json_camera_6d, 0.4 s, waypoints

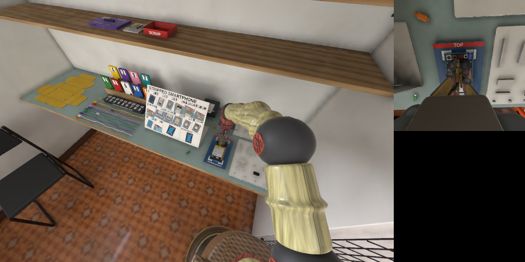R 159 73 922, -1 60 80, 92 31 -23, 0. Camera 1613, 0 -61 -79
{"arm": {"position": [0.159, 0.073, 0.922], "rotation": [0.384, -0.735, 0.559, 0.923, 0.309, -0.228], "gripper": 0.000}}

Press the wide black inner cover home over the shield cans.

{"arm": {"position": [0.160, 0.087, 0.936], "rotation": [0.384, -0.736, 0.558, 0.923, 0.309, -0.227], "gripper": 0.000}}
